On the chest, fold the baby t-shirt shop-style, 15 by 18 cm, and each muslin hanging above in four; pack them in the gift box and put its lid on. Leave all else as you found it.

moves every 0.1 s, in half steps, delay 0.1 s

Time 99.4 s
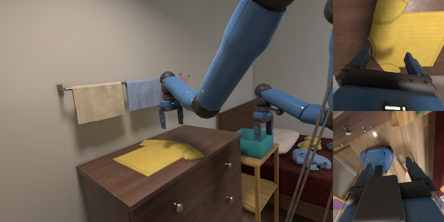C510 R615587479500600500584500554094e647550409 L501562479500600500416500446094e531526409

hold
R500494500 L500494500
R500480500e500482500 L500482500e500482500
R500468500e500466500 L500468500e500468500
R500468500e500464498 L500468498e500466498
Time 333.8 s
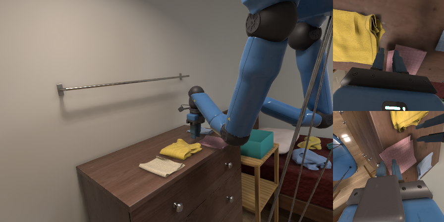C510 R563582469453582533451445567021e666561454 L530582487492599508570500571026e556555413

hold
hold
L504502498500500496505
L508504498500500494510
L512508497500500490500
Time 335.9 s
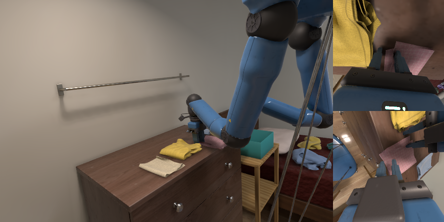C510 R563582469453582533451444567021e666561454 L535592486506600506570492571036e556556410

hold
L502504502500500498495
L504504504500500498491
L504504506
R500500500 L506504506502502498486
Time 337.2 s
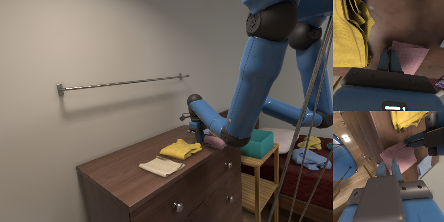C510 R563582469453582533451444567021e666561454 L537592488508599508570489571010e556556411

L504504504502500496500
L504504504502500498500
L502504502502500498500
L502504500502500496500
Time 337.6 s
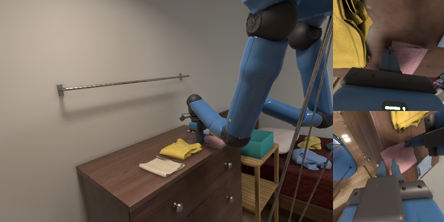C510 R563582469453582533451444567021e666561454 L537592489510599510569486571004e556556411

hold
L500504500500500500495
hold
hold
hold
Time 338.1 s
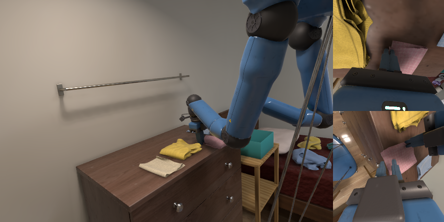C510 R563582469453582533451444567021e666561454 L537592489511599511569485571004e556556410

hold
hold
L502498500
L502494502
L500488502
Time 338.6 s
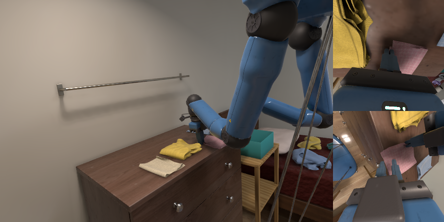C510 R563582469453582533451444567021e666561454 L537591489511599511569485571002e556556410

L498484502
L500484502
L500486502
L500488504
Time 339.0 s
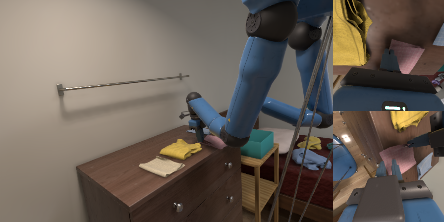C510 R563582469453582533451444567021e666561454 L537588489511599511569485571002e556556411

L502490508498500502500
L503490512496500504500
L503490512494500506500
L505492512494500506500
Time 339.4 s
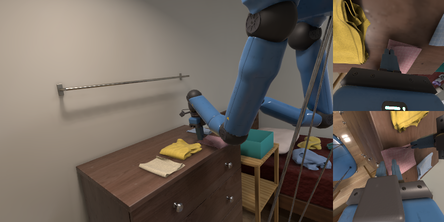C510 R563582469453582533451444567021e666561454 L538586491509599509570488571002e555555414

L503492512494500506500
L502494510494502504500
L500498508496500504500
L500502506496500504500
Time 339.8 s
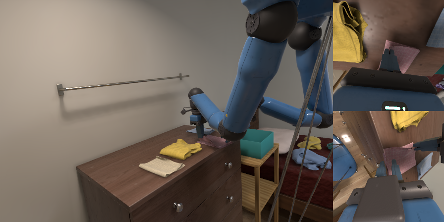C510 R563582469453582533451444567021e666561454 L538585494505600504570493571002e556553418

L500504502496500504500
L500506502
L500510502498500502500
L500512502498500502500
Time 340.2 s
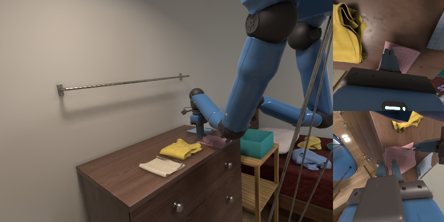C510 R563582469453582533451444567021e666561454 L538586494503600502570497571002e556552420

L500512504498500502500
L500512502498500502500
L498512502498500502500
L498508500
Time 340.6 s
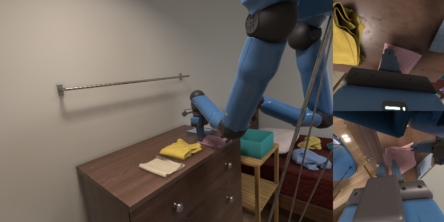C510 R563582469453582533451444567021e666561454 L538589495501600500570499571002e556552420

L500504500
L500502500500500502500
hold
hold
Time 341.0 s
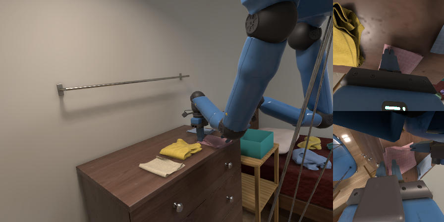C510 R563582469453582533451444567021e666561454 L538590495500600500570500571002e557552420

L500500498500500500510
L498500496500500500514
L494498494
L494498492500500500520
L494498494
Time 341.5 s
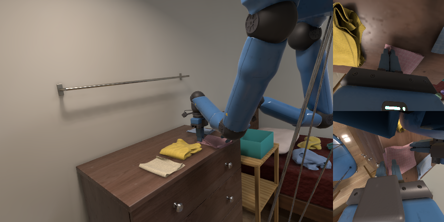C510 R563582469453582533451444567021e666561454 L537590494500600500570500571014e556552420

L494496494
L496492496
L498486496502500504500
L498478496506500506500
